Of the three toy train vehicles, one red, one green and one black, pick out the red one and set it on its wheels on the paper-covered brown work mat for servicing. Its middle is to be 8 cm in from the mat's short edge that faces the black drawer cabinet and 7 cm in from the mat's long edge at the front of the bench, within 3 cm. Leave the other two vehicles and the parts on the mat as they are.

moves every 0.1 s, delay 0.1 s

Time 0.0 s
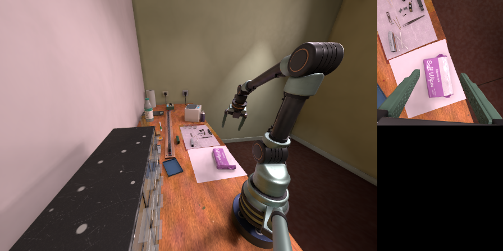C524 R565576415499594533596510474080

hold
R496501500501499500500
R488503499502496500500
R478506499503492500500
R467509498505489500500
R459510497506486500500
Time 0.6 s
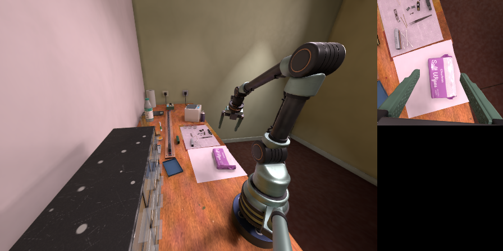C524 R554579414494592538599511487080

R454511497507485501500
R451511497508484501500
R450512497508484502500
R449512496508485502500
R448512495508485503500
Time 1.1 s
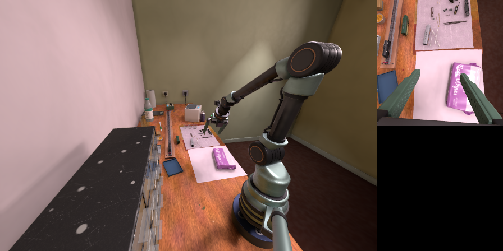C524 R529586413480586547598513517080

R447511495509484503500
R446512495509484504500
R444512495508485504500
R443512494508486505500
R443512494508486505500
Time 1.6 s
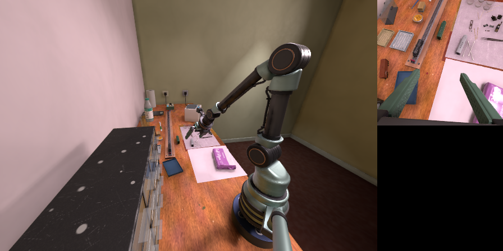C524 R504591411463577552589514543080

R444513494508487505500
R444513494507488505500
R444513493506488505500
R445513493506489504500
R445513493505490504500
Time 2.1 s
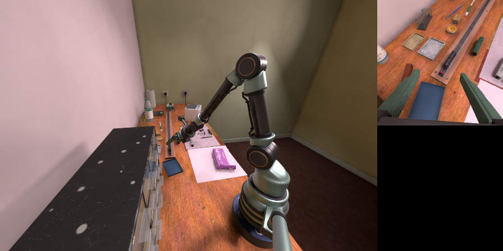C524 R473599408445566550575514565080

R447513493504491504500
R450512493503492503500
R459510494502493502500
R470507495502495502500
R483504497
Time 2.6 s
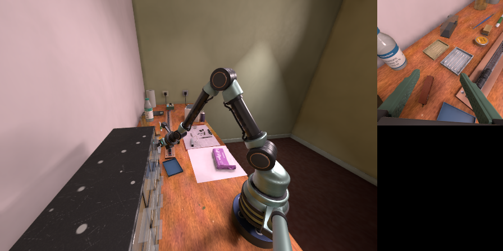C524 R453604406437562546567513573080

R493502498
hold
hold
R499500500500500500491
R497502499499500498500
R494504497497499496490
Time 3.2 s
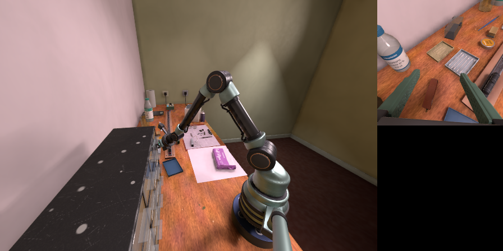C524 R451605406436562545566514574071

R490510494495498494500
R486517492494498493491
R487528493495498494500
R491536495496499495490
R495534496
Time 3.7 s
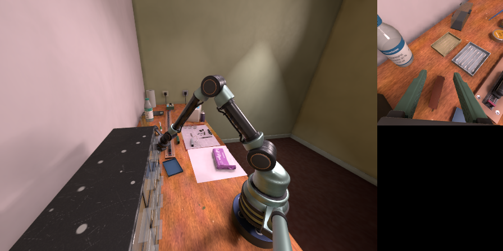C524 R445617403443573538565513575043

R498528498
R500520499
R500514500500500500500
R500507500
hold
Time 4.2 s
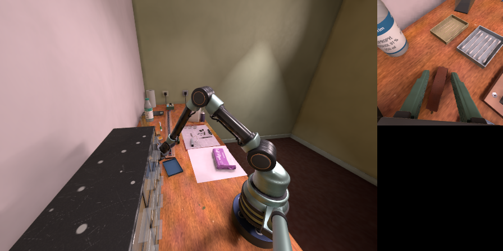C524 R445627402443573537565513575043

hold
R500500500500500500460
R500500500500500500460
R500500500500500500469
hold
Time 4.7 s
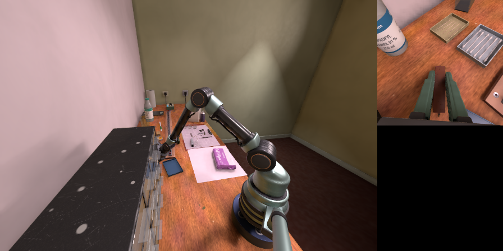C524 R445627402443573537565513575019

R500499500
R500494500
R501487501
R503479502500501500500
R505475503
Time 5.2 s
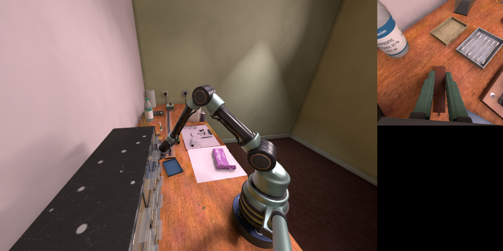C524 R446620402443573537566513574019

R506477504500501500500
R506484504500501500500
R504492502
hold
hold
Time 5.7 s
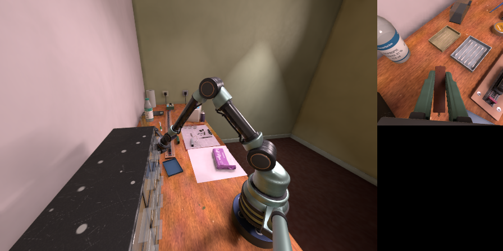C524 R448614404444573538567513573019

hold
R505496504500501500500
R513491508500503500500
R523487514500505500500
R532485520500507500500
R540486525500509499500
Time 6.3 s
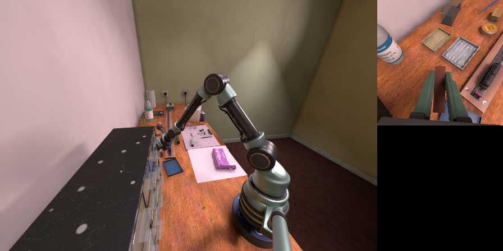C524 R459608410447573543573513568019

R544488527500510499500
R546491528500510499500
R546493529501511500500
R547494529501511500500
R548495529500511499500
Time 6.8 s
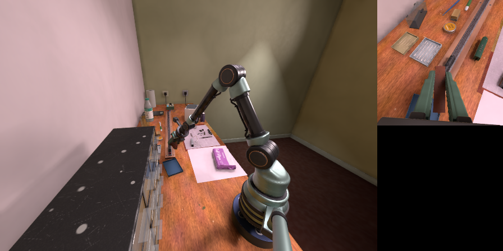C524 R480604423455573552583513554019

R547497529500511499500
R547498530500512500500
R548500529500512500500
R549500529500511499500
R549501529501511499500
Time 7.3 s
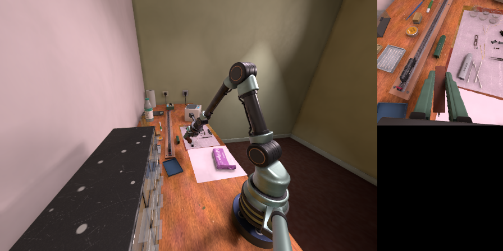C524 R507603439469573560593512534019

R548503528501511499500
R548505528500511499500
R548506528500512500500
R548508528500511500500
R548511527500510499500
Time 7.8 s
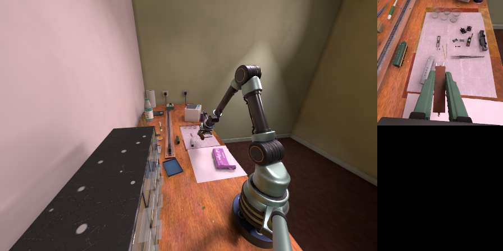C524 R532607454482574565598511514019

R547514526500510499500
R545518524501510500500
R541524522501509500500
R535529519500507499500
R524529513500504499500
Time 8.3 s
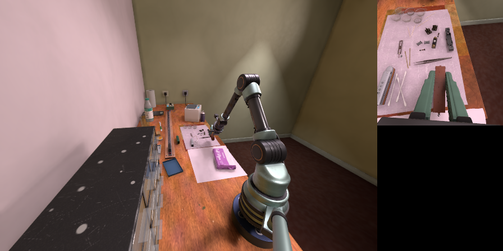C524 R551617465492574567599511500019

R513526507500503500500
R505519502
R502512500
R501505500
R500502500
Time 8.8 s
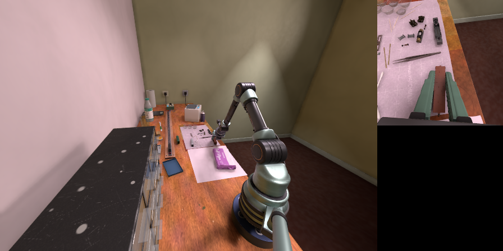C524 R554626466494573568599511497019

hold
hold
hold
hold
hold
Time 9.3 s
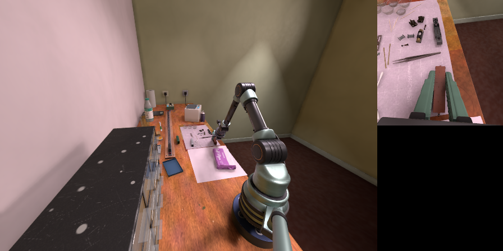C524 R554626466494573568599511497019

hold
hold
hold
hold
hold
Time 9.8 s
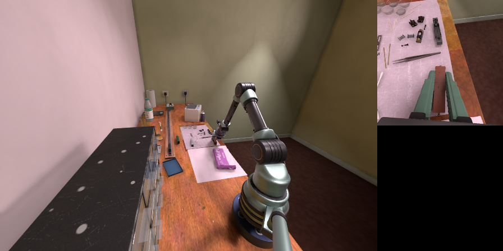C524 R554626466494573568599511497019

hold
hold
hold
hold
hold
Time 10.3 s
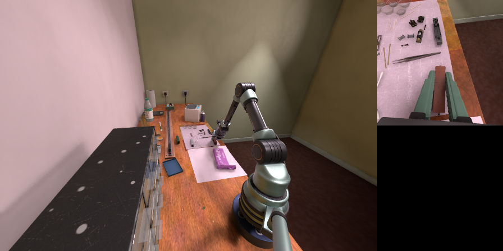C524 R554626466494573568599511497019

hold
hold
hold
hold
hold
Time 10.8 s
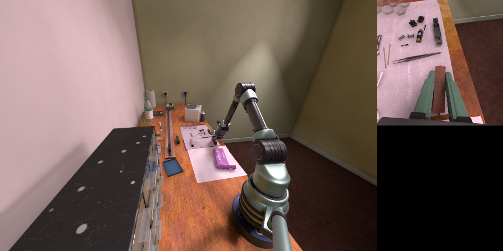C524 R554626466494573568599511497019

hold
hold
R499501499500500500525
hold
hold
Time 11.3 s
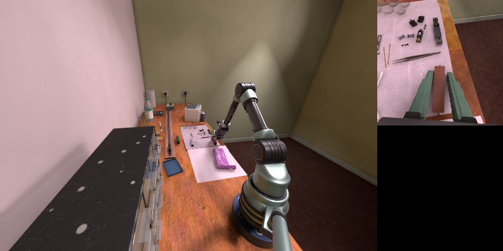C524 R554627466494573568599511497044

hold
R500497500
R500489500
R500478499501500500500
R501465496503500500500
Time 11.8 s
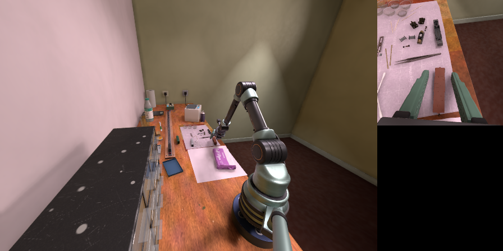C524 R554622466494573568599511498044

R501459492506500500500
R501463486511500501500
R501473484513500501500
R501483487510500501500
R501491492507500501500
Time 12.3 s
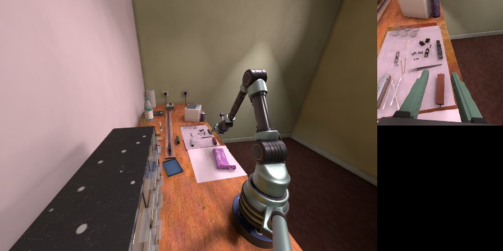C524 R555605459492559580599513500044

R501497496
hold
hold
hold
hold
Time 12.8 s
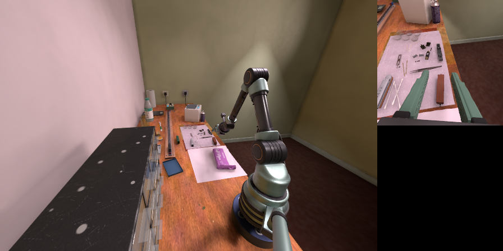C524 R555604459492558581599513500044

hold
hold
hold
hold
hold
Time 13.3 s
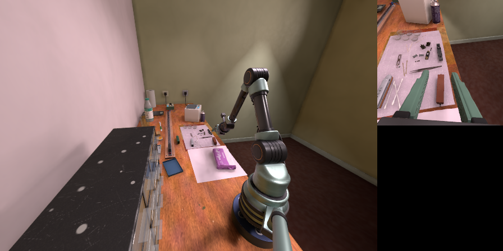C524 R555604459492558581599513500044

hold
hold
hold
hold
hold
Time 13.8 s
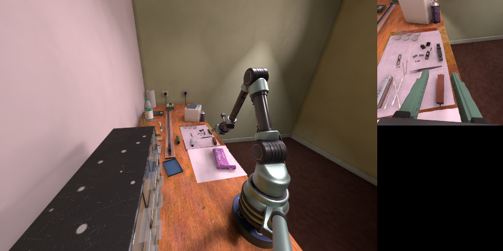C524 R555604459492558581599513500044

hold
hold
hold
hold
hold
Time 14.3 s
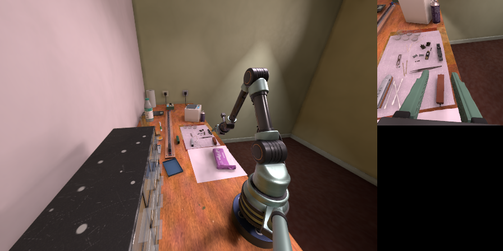C524 R555604459492558581599513500044

done
